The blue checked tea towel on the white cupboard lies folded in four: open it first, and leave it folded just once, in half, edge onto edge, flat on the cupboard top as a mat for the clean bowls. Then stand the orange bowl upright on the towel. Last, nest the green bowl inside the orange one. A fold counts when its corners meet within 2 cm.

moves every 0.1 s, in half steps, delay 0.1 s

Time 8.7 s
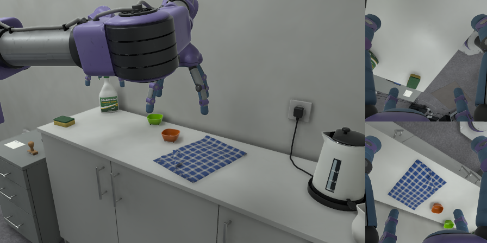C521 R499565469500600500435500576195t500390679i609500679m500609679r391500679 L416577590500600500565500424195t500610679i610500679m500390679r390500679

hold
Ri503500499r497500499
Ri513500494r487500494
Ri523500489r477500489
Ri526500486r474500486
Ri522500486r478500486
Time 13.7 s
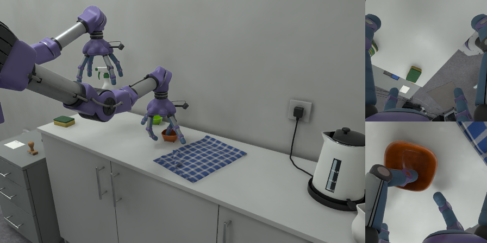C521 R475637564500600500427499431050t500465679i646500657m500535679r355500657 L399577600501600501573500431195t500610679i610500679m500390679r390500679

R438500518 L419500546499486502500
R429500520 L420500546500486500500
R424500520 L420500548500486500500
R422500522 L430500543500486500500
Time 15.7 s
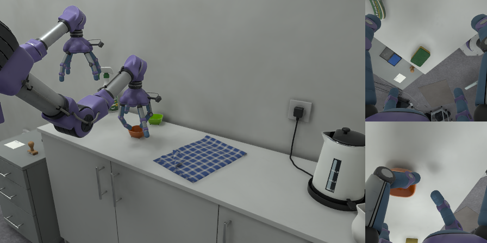C521 R450624558494600501408495461036t500471678i643500660m500527677r354500658 L374577615500600500582500443195t500610679i610500679m500390679r390500679

R558502436498538508500t500499501i503500497m500501501r500500499
R558502436498538508500m500507503r497500498
R557502438498538508500
R558502436498538508500m500505502
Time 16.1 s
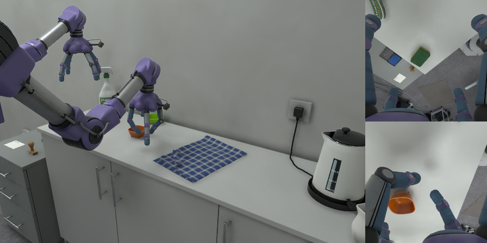C521 R462625544490599503401490488037t500471678i645500658m500528678r354500657 L374577614500600500582500443195t500610679i610500679m500390679r390500679

R557502438498538506500
R556502436498538506500
R556502436500538508500
R558500436500538508500
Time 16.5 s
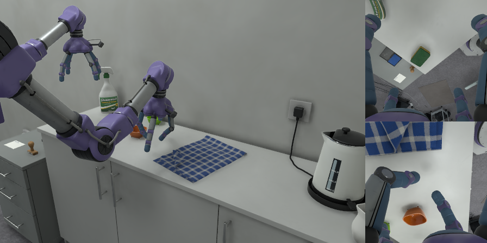C521 R474625531487599506402486516040t500470679i646500657m500530679r354500657 L374577615500600500582500443195t500610679i610500679m500390679r390500679

R557500438498538508500
R556502436498538508500
R558504434500538508500
R560514431500532506500 L500500500
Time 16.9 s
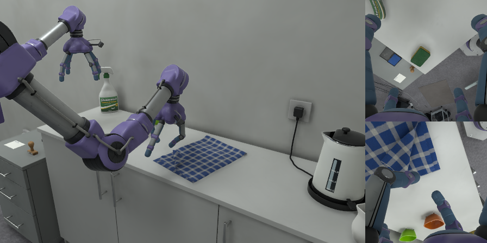C521 R486625518484598510412481543040t500470679i646500657m500530679r354500657 L374577614500600500582500443195t500610679i610500679m500390679r390500679

R562524429499526504500
R555532440499516504500
R542532454499508502500
R523522474
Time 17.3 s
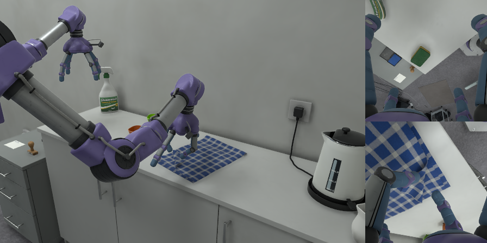C521 R498632505482598511419479554040t500470679i646500657m500530679r354500657 L374577615500600500582500443195t500610679i610500679m500390679r390500679

hold
hold
hold
R500500500
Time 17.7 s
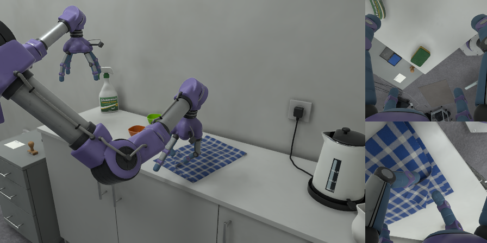C521 R498632504483598511419479554040t500470679i646500657m500530679r354500657 L374577615500600500582500443195t500610679i610500679m500390679r390500679

hold
R499510502
R497524503
R491534508
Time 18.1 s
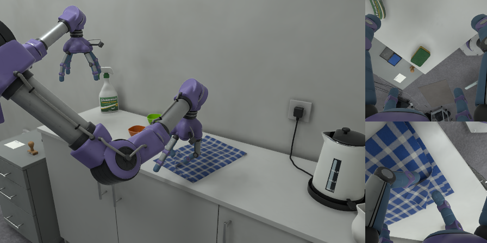C521 R498634505483598511419479554040t500470679i646500657m500530679r354500657 L374577615500600500582500443195t500610679i610500679m500390679r390500679

R486532510
R478524516
R475512519
R469502524
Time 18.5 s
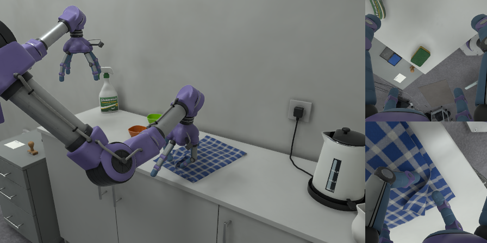C521 R493639508483598511419479554039t500471679i646500657m500530679r354500657 L374577615500600500582500443195t500610679i610500679m500390679r390500679

R469500524
R468500523
R468498523
R468500521
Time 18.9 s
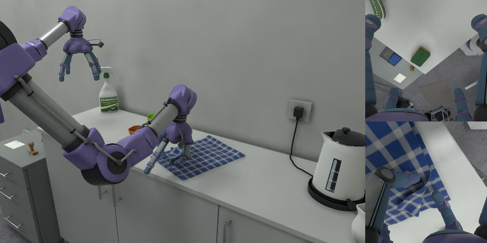C521 R487639513483598511419479554039t500470679i646500657m500530679r354500657 L374577615500600500582500443195t500610679i610500679m500390679r390500679

R471500520
R478500516
hold
hold
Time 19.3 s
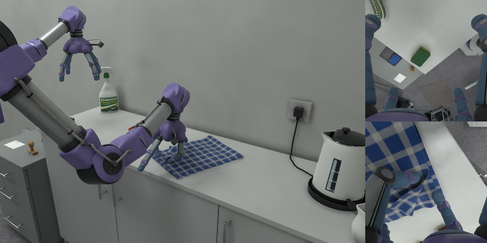C521 R483639516483598511419480554040t500470679i646500657m500530679r354500657 L374577615500600500582500443195t500610679i610500679m500390679r390500679

hold
R500500500
hold
hold
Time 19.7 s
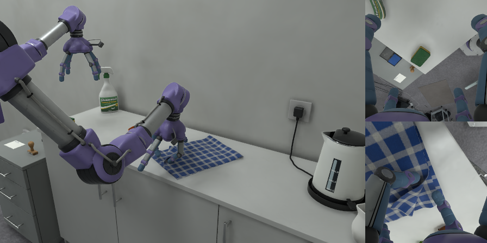C521 R483639516483598511419479554040t500470679i646500657m500530679r354500657 L374577615500600500582500443195t500610679i610500679m500390679r390500679

R508498507503500503500
R519494514505500506500
R529494522507500511500
R531494529510500514500
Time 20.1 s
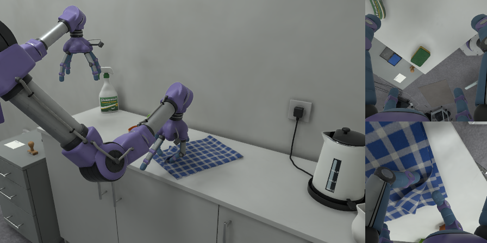C521 R486638518479597514420474554040t500470679i646500657m500530679r354500657 L374577615500600500582500443195t500610679i610500679m500390679r390500679

R531496529510500514500
R526496525509500511500
R516498516506500508500
hold
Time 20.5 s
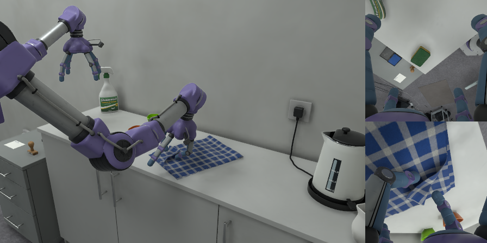C521 R491638524469593519422464552040t500470679i646500657m500530679r354500657 L374578615500600500582500443195t500610679i610500679m500390679r390500679

hold
hold
R495500509
R490500518
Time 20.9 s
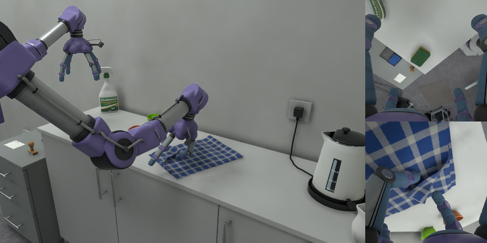C521 R490638525470593520422464552040t500470679i646500657m500530679r354500657 L374577615500600500582500443195t500610679i610500679m500390679r390500679

R485498522
R483496520
R478492516
R471488512
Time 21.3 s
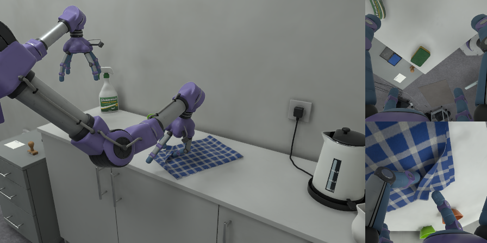C521 R487637528470593520422464552040t500470679i646500657m500530679r354500657 L374577615500600500582500443195t500610679i610500679m500390679r390500679

R464486508
R460490506
R455494511
R450498512500500500500
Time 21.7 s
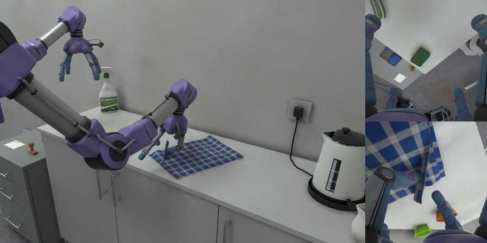C521 R479635530470593520422464552040t500470679i646500657m500530679r354500657 L374577615500600500582500443195t500610679i610500679m500390679r390500679

R446500510
R446502512
R448502511
R457502510
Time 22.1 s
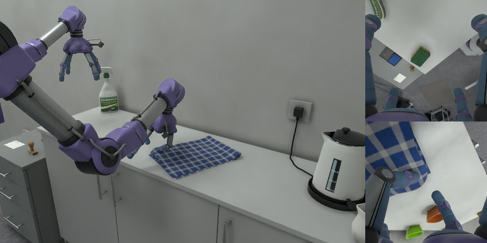C521 R466635533471593520422464552040t500470679i646500657m500530679r354500657 L374577615500600500582500443195t500610679i610500679m500390679r390500679

R473500506
hold
hold
hold
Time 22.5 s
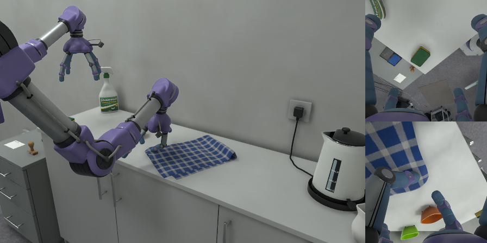C521 R464635533470593520422464552040t500470679i646500657m500530679r354500657 L374577615500600500582500443195t500610679i610500679m500390679r390500679

R510488488499492497500
R518476476498482493500
R527472467497474491500
R532476460497468491500
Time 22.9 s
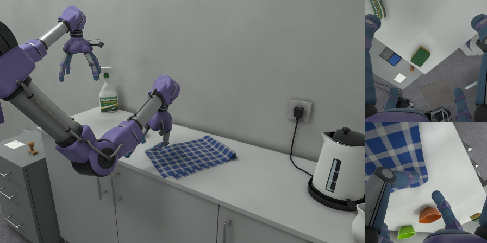C521 R468631529472595516416468543040t500470679i646500657m500530679r354500657 L374577615500600500582500443195t500610679i610500679m500390679r390500679

R534486458495466488500
R532494458495466488500
R532500458495466488500
R532502458495464488500
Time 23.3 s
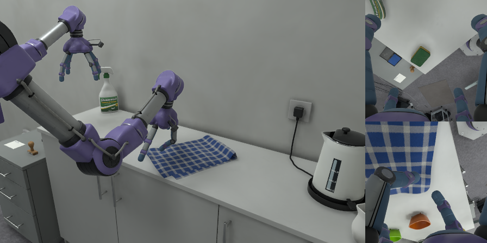C521 R475629520478597507405477521040t500470679i646500657m500530679r354500657 L374577615500600500582500443195t500610679i610500679m500390679r390500679

R533502456496464486500
R532500458496466486500
R532500458495466488500
R532500458495466488500
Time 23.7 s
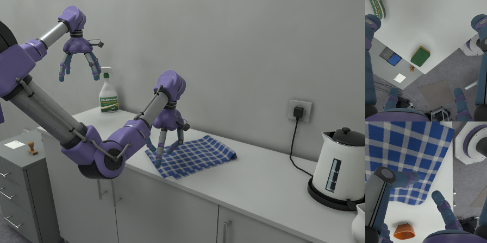C521 R483629509487599499401487493040t500470679i646500657m500530679r354500657 L374577615500600500582500443195t500610679i610500679m500390679r390500679

R532502458495466488500
R533504456496466486500
R533510456496466486500
R531514455495466488500
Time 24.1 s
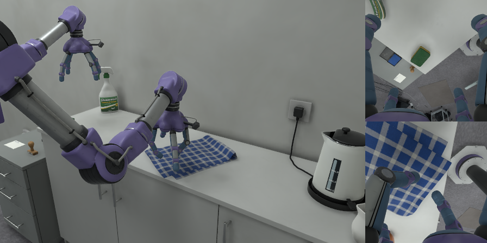C521 R489630501496600495404495472040t500470679i646500657m500530679r354500657 L374577615500600500582500443195t500610679i610500679m500390679r390500679

R527520460495470490500
R525520468497476491500
R514514481498486493500
hold
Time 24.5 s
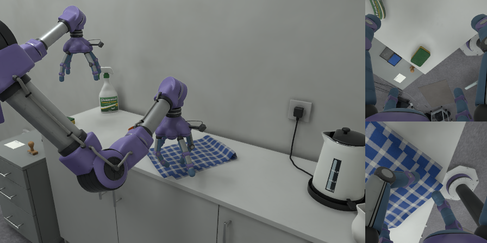C521 R494634494504600492411500455040t500470679i646500657m500530679r354500657 L374577615500600500582500443195t500610679i610500679m500390679r390500679

R500500500500500500500
hold
hold
R497510503497500497500
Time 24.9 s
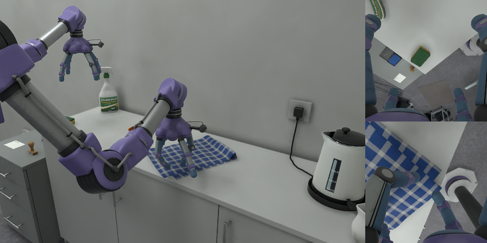C521 R494634494504600492411500455040t500470679i646500657m500530679r354500657 L374577615500600500582500443195t500610679i610500679m500390679r390500679

R492522504491498495500
R490528505491498495500
R494528505492498498500
R497526501496500499500
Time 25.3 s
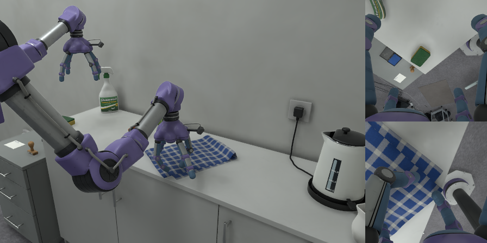C521 R493640495506599486411499454040t500470679i646500657m500530679r354500657 L374577615500600500582500443195t500610679i610500679m500390679r390500679

R499522502
R500512500
hold
hold
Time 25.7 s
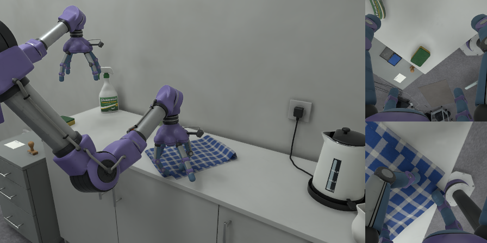C521 R493641495507599486411500454039t500471678i646500657m500529679r354500657 L374577615500600500582500443195t500610679i610500679m500390679r390500679

R498506499
hold
R491506503500506500500t500498501
R476506511500518500500
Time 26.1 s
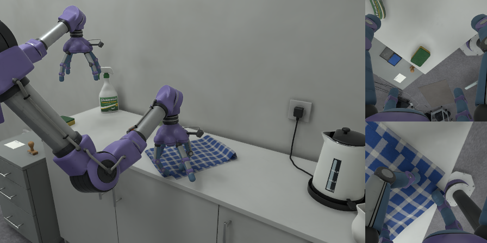C521 R492641495507599487410501457038t500471678i646500657m501529678r354500657 L374577615500600500582500443195t500610679i610500679m500390679r390500679

R462504522498528499500m499501501
R451504531497534501500
R448504538499538502500t500499501m499502501r501499500
R447506542499540502500
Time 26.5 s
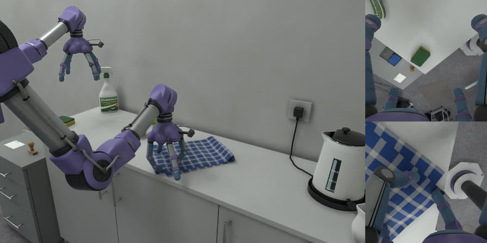C521 R483641502504599485402501481039t500470679i646500657m500529679r355500658 L374577614500600500582500443195t500610679i610500679m500390679r390500679

R448506546497540501500
R448506553497538501500
R448504557499538502500m499502501
R450506560499540502500r500500501
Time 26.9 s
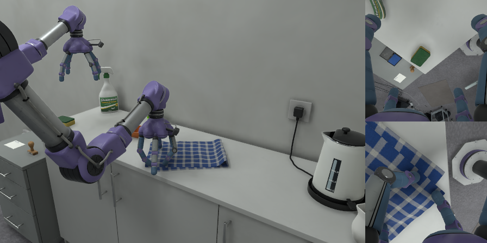C521 R472641513499599485400501509040t500470679i646500657m500529679r354499657 L374577615500600500582500443195t500610679i610500679m500390679r390500679

R453506563499540502500
R454504565499538502500
R458506568499538502500m499503501r501501501
R459506571499538502500
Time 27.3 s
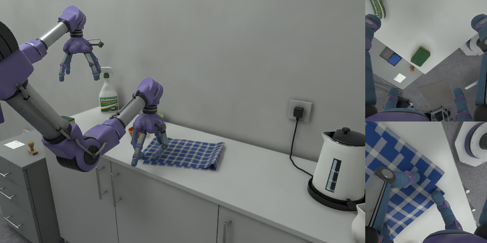C521 R463641527495599485407501536040t500470679i646500657m500529679r354500657 L374577614500600500582500443195t500610679i610500679m500390679r390500679

R461506572501538503500
R465506573501538503500
R471504564503534499500
R476506549508524496500t500499500r501500500
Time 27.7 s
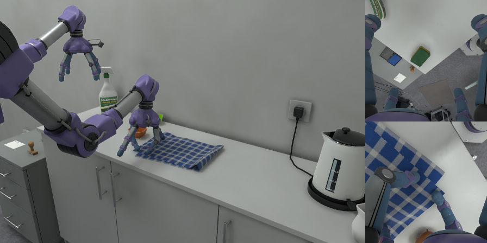C521 R457641539492599487417501556040t500470679i646500657m500530679r354500658 L374577615500600500582500443195t500610679i610500679m500390679r390500679

R483506526513514492500t500499500m500502500
R491506510519506487500t500501500r499500499
R496506501518502489500t500501500r495500496
Rr495500496
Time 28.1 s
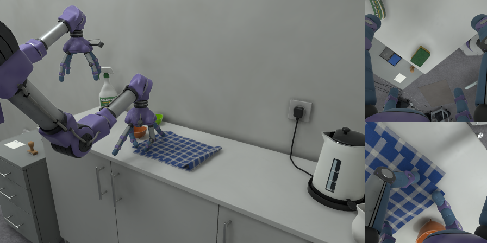C521 R455641543500600499421500562040t500471679i646500657m500531679r355500659 L374577615500600500582500443195t500610679i610500679m500390679r390500679

R498506499504500499500
Rt500499501
Rm500500501
hold
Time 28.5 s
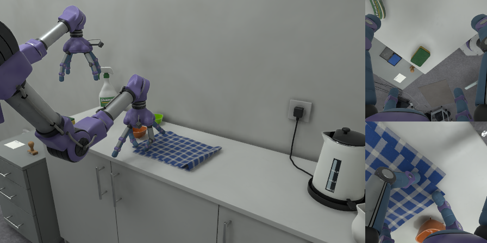C521 R455641543501600500421500562040t500471679i646500657m500531679r355500659 L374577615500600500582500443195t500610679i610500679m500390679r390500679

Rt500498501
Rt500504500m500495500
Rt500505500m500495500
Rt500505500m500494500
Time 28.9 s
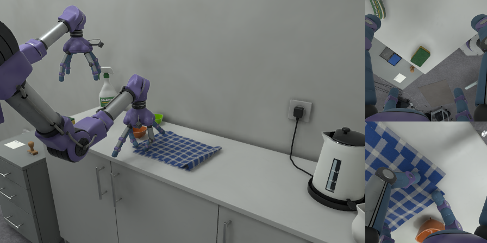C521 R455641543501600500421500562034t500474679i646500657m500528679r355500659 L374577615500600500582500443195t500610679i610500679m500390679r390500679

Rt500505500m500494500
Rt500505500m500494500
Rt500505500m500494500
Rt500505500m500494500
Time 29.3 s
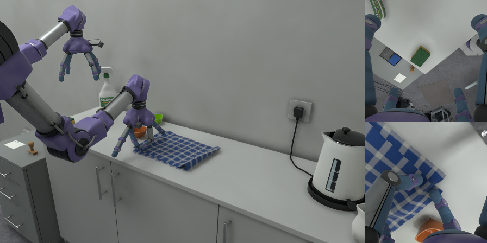C521 R455641543500600500421500562022t500479679i646500657m500521679r355500659 L374577615500600500582500443195t500610679i610500679m500390679r390500679

Rt500505500m500494500
Rt500505500m500494500
Rt500500499m500494499
Rm500493499
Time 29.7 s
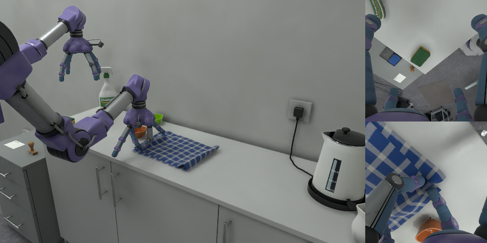C521 R455641543500600500421500562014t500482679i646500657m500516680r355500659 L374577615500600500582500443195t500610679i610500679m500390679r390500679

Rt500507497i499500501m500490495r499500499
Rt500518491i494500505m500478485r502500502
Rt500527484i492500506m500467474r506500505
Rt500524484i492500506m501468474r509500507
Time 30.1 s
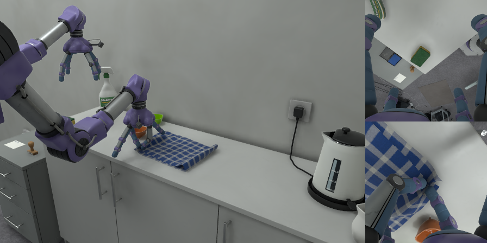C521 R455641543500600500421500562001t500488677i641500661m499509676r358500661 L374577615500600500582500443195t500610679i610500679m500390679r390500679

Ri492500506r510500507
Rt500522485i492500506r507500505
Ri492500505
Ri492500505r499500499
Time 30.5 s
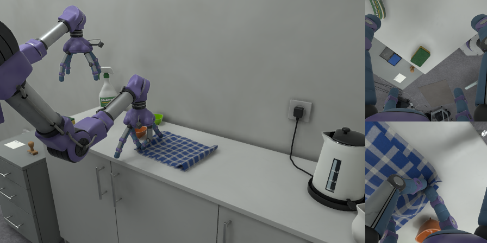C521 R455641543500600500421500562001t500488677i631500669m499509676r373500672 L374577615500600500582500443195t500610679i610500679m500390679r390500679

Ri492500505r498500499
R505496497i492500505
R513480492500502500500i492500504
R527466488500506500500i491500504
